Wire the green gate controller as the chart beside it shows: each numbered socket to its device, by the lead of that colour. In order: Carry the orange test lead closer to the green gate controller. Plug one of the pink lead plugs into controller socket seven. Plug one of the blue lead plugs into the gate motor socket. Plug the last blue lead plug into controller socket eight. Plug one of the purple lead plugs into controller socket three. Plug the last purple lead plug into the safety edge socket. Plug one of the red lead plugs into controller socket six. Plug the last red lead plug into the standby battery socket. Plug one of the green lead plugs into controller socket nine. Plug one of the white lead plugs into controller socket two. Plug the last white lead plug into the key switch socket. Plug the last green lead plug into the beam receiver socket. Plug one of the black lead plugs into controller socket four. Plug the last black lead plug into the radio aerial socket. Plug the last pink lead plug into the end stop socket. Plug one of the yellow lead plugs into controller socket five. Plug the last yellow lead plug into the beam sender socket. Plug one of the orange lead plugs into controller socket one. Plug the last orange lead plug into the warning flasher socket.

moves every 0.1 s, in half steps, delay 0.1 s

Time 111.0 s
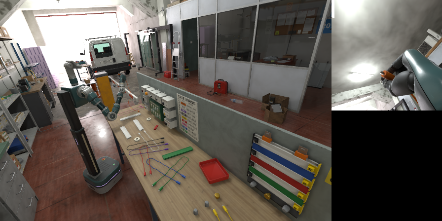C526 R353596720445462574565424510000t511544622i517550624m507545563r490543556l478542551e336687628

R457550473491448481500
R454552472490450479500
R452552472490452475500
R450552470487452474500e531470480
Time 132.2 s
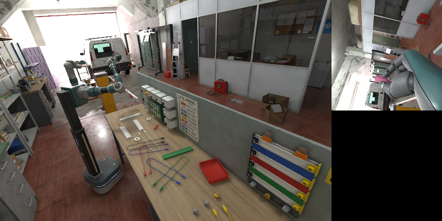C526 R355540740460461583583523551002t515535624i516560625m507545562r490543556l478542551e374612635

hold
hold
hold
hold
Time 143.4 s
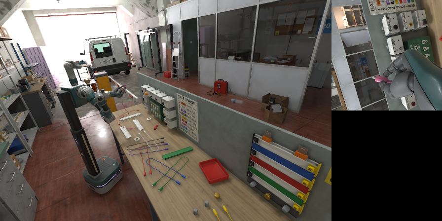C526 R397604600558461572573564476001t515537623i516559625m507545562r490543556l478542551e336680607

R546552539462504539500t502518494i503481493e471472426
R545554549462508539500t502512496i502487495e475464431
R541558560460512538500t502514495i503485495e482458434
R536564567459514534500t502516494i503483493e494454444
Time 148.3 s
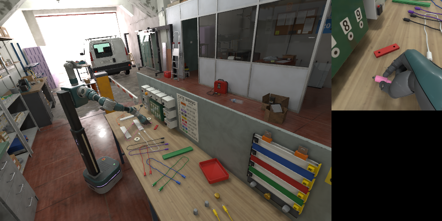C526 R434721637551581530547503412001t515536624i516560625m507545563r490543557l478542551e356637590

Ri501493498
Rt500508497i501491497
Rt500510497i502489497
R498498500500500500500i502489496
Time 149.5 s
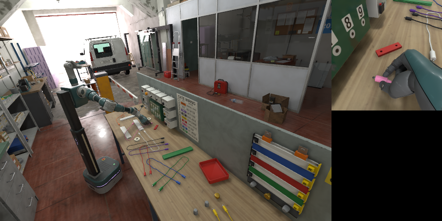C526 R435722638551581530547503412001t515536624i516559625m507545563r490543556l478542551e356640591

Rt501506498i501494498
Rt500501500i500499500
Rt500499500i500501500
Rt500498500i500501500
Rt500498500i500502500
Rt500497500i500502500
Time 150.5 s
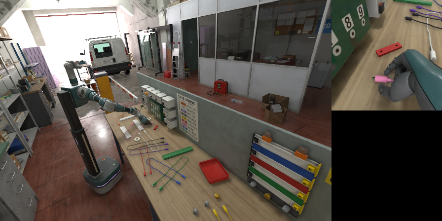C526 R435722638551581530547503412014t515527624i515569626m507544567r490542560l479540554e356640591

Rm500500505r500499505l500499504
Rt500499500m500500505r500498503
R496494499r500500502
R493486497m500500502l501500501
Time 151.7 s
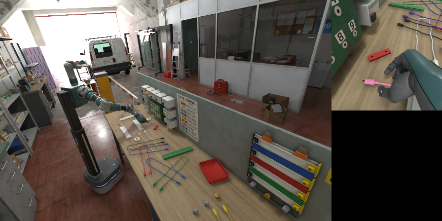C526 R427712633550581530547504412016t515525624i515569626m507543574r490540566l479539559e350634582

R494494499
hold
hold
R522520510500488500500i500498500
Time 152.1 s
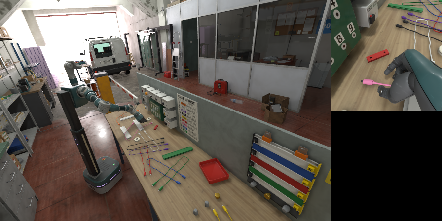C526 R426711633550581530548504412016t515525624i515569626m507543574r490540566l479539559e347636579

R544540521502478500500t500502500i500497500
R549550524502478498500t501507499i501492498m500500499r500500499l500500499
R536552518500484498500t500501500i500498499m499500501r500500501l500499500
R520536511t500500501i500501500l500500501
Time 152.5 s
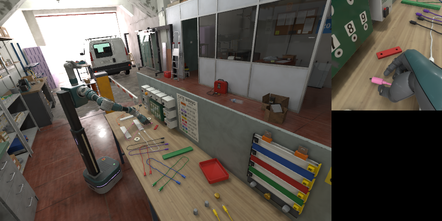C526 R434719637546581537558504419009t515529624i516563625m507543573r490540565l479539559e353634585

R505514505r500500501l500500501
hold
Ri499502501
Rt500500499
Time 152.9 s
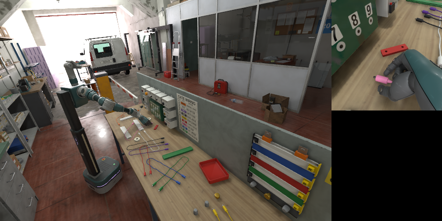C526 R436723638546580538560503420012t515527625i516565625m506543575r490540566l479539560e355636589

hold
R498502498i499502500
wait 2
Ri499503500
R496500499
hold
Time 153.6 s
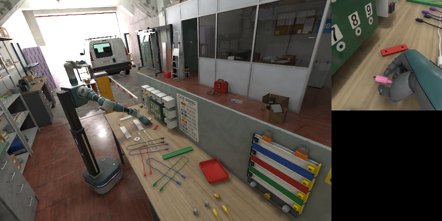C526 R436723638546580538560503420012t515527624i516565625m506543575r490540566l479539560e355636589

Ri499503501
Rt500504501i500498501
hold
Rt500504500i500496500
Rt500506500i500494500
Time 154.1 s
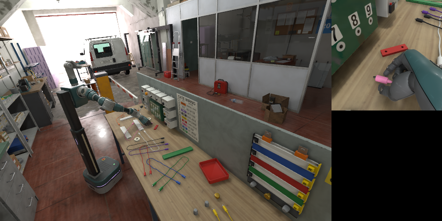C526 R436722638546580537560503420009t515530625i516565626m506543575r490540566l479539560e355636589

Rt500506500i500494500
Ri500494500
Rt500502499i500496499
Rt500505498i501492497m500500499r500500499l500500499
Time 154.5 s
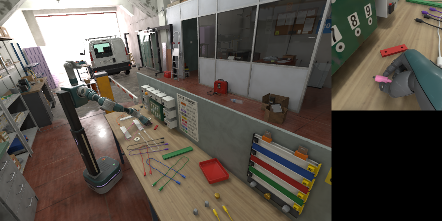C526 R436722638546580537560503420003t515534625i516562627m506543575r490540566l479539560e355636589

Rt501510497i502488496m501500497r500500497l500500497
Rt501513496i502488496l501500497
Rm500500497r500500497
R498498500m500500497r500500497l501501497
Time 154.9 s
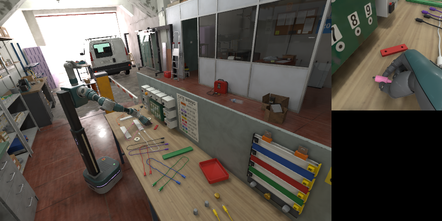C526 R436723638546581537560503420002t515534625i516559626m507543572r490540564l479539557e355636589

Ri501488496m500500497
Rt501511496i501489496m500500497r500500497l500500498
Rt501508498i501492498m500500497r499500497l500500498
R495484497t501510497i501490497m500500497l500500498
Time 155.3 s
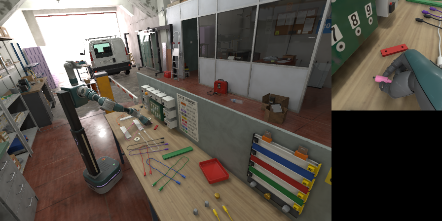C526 R436723638546581538560503420001t515535624i516559626m507543569r491540561l479540555e355636589

R493466493t501511497m500500497r500501497l500501498
R487450496502500502500i501489496m500500497r500501498l500501498e490476479
R483440497507504505500i502489496e462516458
R481434493511510506500t501513496i502488496m500501498r500501499l500501499e444540449
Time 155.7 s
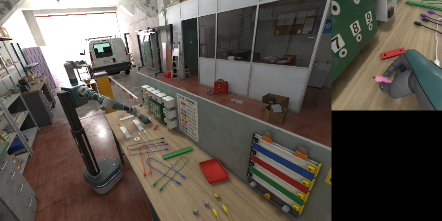C526 R435717638545581538560504420002t515535624i516559626m507544565r490541557l479541552e355631587

R479430494514512510500t502515495i503486495e444548457
R479438496516512509500t502518494i503484494m500501499r500501499e452544470
R483452497514510508500t502520493i503482493r499501499e471526483
R490470500509506504500t502518494i502483494e486512492
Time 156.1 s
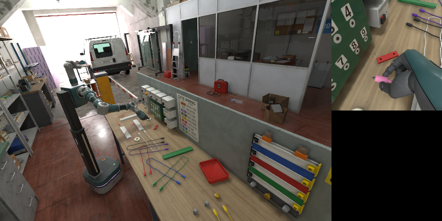C526 R431704636543580542553515416002t515535624i517559626m507545563r490542556l478542551e343640577

R494486501505502503500t502511497i501489497m500500499r500501499
hold
hold
hold
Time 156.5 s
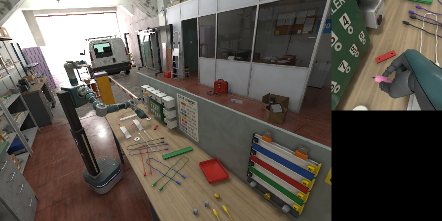C526 R430700636542579544550521416002t515535625i516560626m507545562r490543556l478542551e341641576

R512502512500506498500
R531504525500514498500
R549504538500518498500
R556504541500520498500
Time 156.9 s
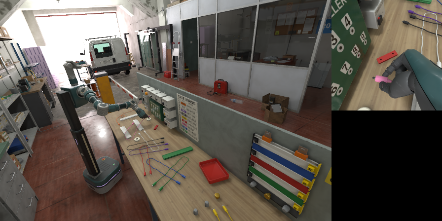C526 R433700638545579542546520414002t515535625i516560626m507545562r490543556l478542551e346640579

R549500534500516498500t502512496i501487496
R536494522t503515495i502485495e555428557
R516494509t503517494i503483493
R502496500t503519493i504481492
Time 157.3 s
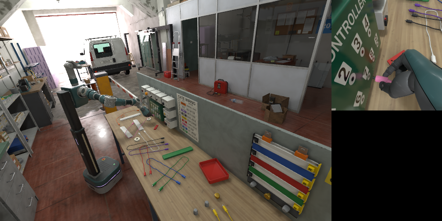C526 R444701645550578537537520409002t515535625i516560626m507545562r490543556l478542551e360628593

Rt502517494i502483493
Rt502511496i500489496
hold
hold
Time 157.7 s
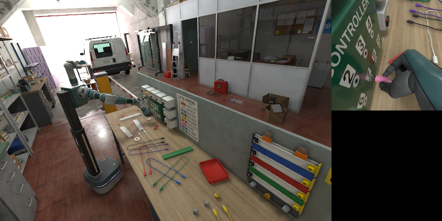C526 R445701645549578537537520409002t515535624i516560626m507545562r490543556l478542551e361626594

R496496499
R494494499
R493496497
hold
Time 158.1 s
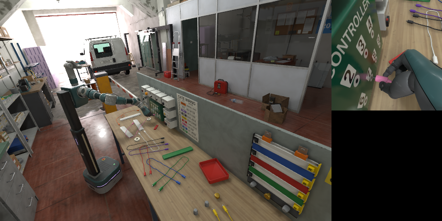C526 R445701645549579537537520409002t515535624i516560626m507545562r490543556l478542551e361626594

hold
hold
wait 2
R498496500502500498500
R500494502502498498500t501510497i501490497
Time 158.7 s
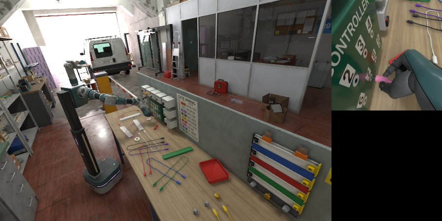C526 R444701645549578537537520409002t515535624i516560626m507545562r490543556l478542551e360627593

Rt501509497i501491497
R498496498500498500500m500500501
R500498500t501508498r499500500
R502498502i501492498
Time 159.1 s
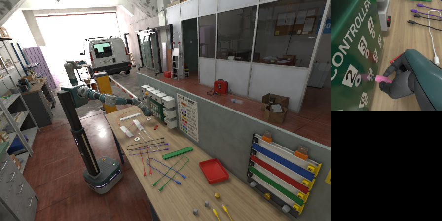C526 R445700646549578539539520410002t515535624i516560626m507545562r490543556l478542551e360627593

Rr500500501
R498496500
R498496500t503509498i502489497
R500496500t503510497i502487496
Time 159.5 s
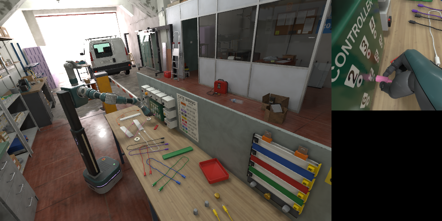C526 R446700646549578538539520410002t514535624i515561626m507545563r490543556l478542551e361624595

Rt503512496i502486495r500500499
R500496500t503513496i502485495e508480511
Rt504515495i503484494e508480511
Rt504516495i503483494
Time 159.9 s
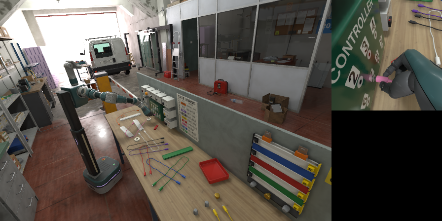C526 R446700646549578538539520410001t514535624i515560626m507545563r490543556l478542551e362622596

hold
hold
R498498502503500493500
R500500502506500489500t504521492i504478491
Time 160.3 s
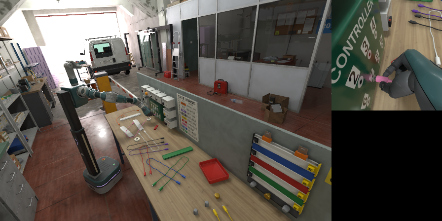C526 R446700646550578538539520410001t515536624i516560626m507545563r490543556l478542551e363621596

R503500504506500491500t504522491i504477490
R505498505e511476516
Ri501476489e511476516
Rt507520492i499476489
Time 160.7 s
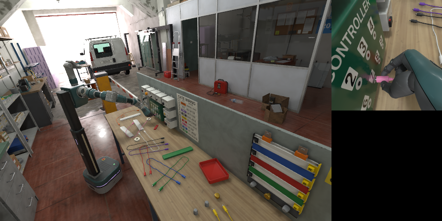C526 R447701646554574540539521410000t512538623i521560626m507545563r490543556l478542551e363620597

R499494504
Rt510521492i504477491
hold
Ri500476489
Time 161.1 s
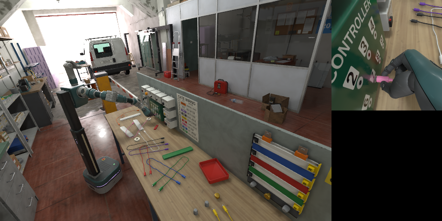C526 R447701646553574540539521410000t514537624i522559626m507545563r490543556l478542551e363620597

Rt508520492i497475489
R499494504t504510497i496484494
Rt501500500i501500500e500500500
R496498501t501499500i503501500
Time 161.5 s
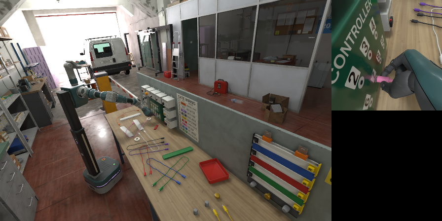C526 R447701647554574541539521410001t513537624i519559626m507545563r490543556l478542551e363621597

Rt501499500i502501500
R489500498498496502500t501498500i502501500e489524482
R482502493497488505500t500497500i501502500r500500501
R477506486495484507500t500494500i498504499m500499505r500497503l501498503
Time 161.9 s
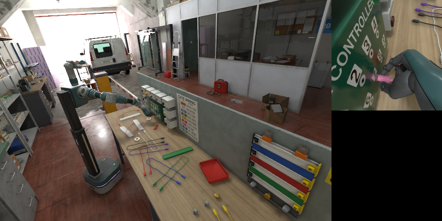C526 R447701647552575541541521411004t514535624i523563627m507545563r490543556l478542551e362623596

R477504484493482507500t501495500i493503498m500500506r500498506l500498505
R480508491495484507500t501496500i494502499m500500506r500499504l500499504
R487520498i496500500m500500506r500500503l500500502
R494522503i498499500r500500502l500500502
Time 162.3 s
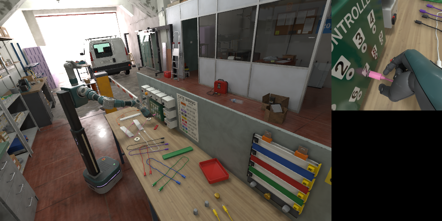C526 R443703645543579544550520416011t514529624i517566625m507544569r490541561l478540555e356632588

Ri498499500m499499504
Rr500500502
Rr500500502l501500502
Rr500500502
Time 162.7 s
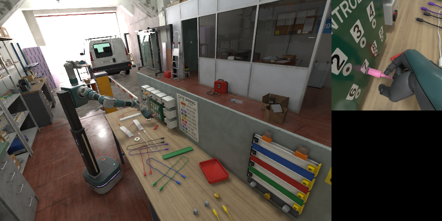C526 R443706645543579544550520416010t515529624i515566625m506543574r490540563l478540557e357631589

R496498499r500500502
Rl500500501
hold
R496498499
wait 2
R498498498
Rt500501501i500497500
Rt500503501i500495500
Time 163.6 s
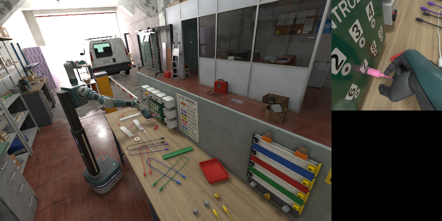C526 R442706645543579544550520416010t515529624i515565625m506543574r490540566l478539559e357631589

Rt500504500i500495500
Rt500506500i500494500
Rt501505500i501494500
Rt501504500i501494500
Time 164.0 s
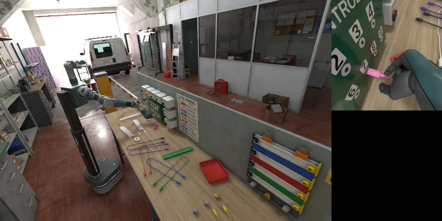C526 R443706645543579544550520416004t515533624i515560626m506543574r490540566l478539559e357631589

Rt500505500i501494500
Rt500505500i501494500
Rt500505500
R495494497t500502499i500497499
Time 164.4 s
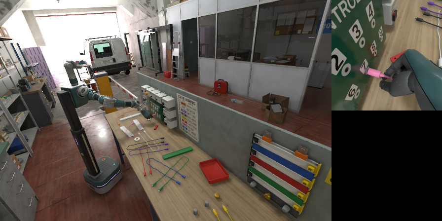C526 R443706645543579544550520416000t515539625i517553626m506543574r490540566l478539559e357631589

R495492493498500500500t500507498i501493498m500500499
R497492494t501513495i502487495m501500497r500500497l501500498
R500492498t502519493i503482492
R505494503i503482492m500500497r500500497l501500497
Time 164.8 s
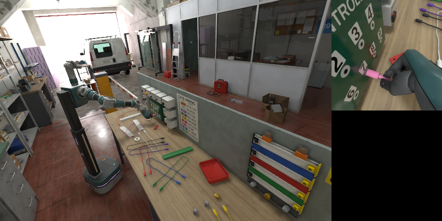C526 R443705644542579543550519416000t515540624i517550625m506543573r490540565l479539559e356631589

R505496505m500500497r500500497
R505498505m500500497l500500498
R505498505t502512496i502488495m500500497r500500497l500500498
R505500505t502508498i501492497m500500497r500500497l500500498
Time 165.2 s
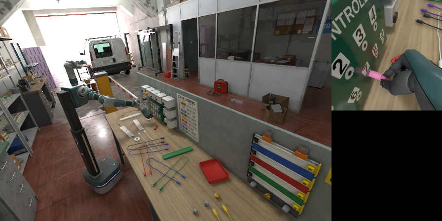C526 R444705645543579543550519416000t514541624i517550625m506543569r490540561l479540556e358629590

R505498505t502509497i501491496m500500497l500501498
R505496505t501510496i500488495m500500497r499501498l500501498e518468521
R505496503t502512496i501486495l500501498
Rt503514495i502485494m500501498r500501498l500501498
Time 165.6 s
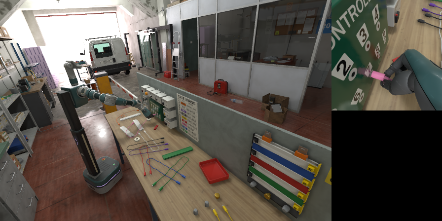C526 R445705646543579543550519415000t514541624i517551625m506543565r490540558l479540553e361625593

Rt503515494i503483493
R499494504t504519493i504481492r500501499l500501499
Rm500501499r499502499
hold
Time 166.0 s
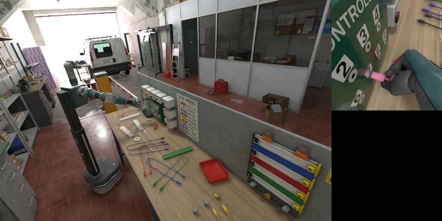C526 R446706645543580543550519415000t513540624i517549625m506544563r490541556l478541551e362623595

hold
R502494510502500498500
R502494514
R504492513
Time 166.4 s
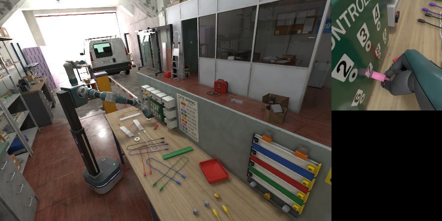C526 R446706646543579543549519415000t513541624i517550625m506545563r490543556l478542551e363621596

R506494511
hold
R504492511
hold
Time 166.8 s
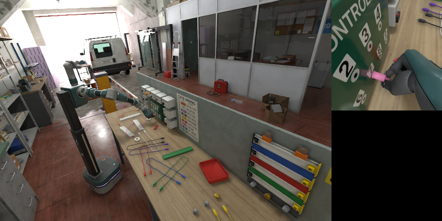C526 R447706646544579543549519415000t512541624i517550625m506545563r490543556l478542551e365616600

hold
R500492510
R498492511t504510496i502490495m500499502r500499502l500499501
Rt503496499i500505499m500498507r500499504l501499503
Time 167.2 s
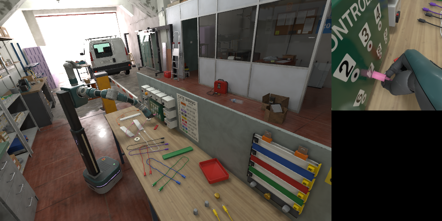C526 R446706646544579543549520415000t513541624i517550625m506545563r490543556l478542551e365616600

R499490508t503486501i499515500m500499507r501497507l501498507
R494480501t502485501i498516500r500498508l501499504e474554458
R485468495i498515500m500500503r500499506e456592435
R472460483i499505500m500500502r500500503l500500502e448592436
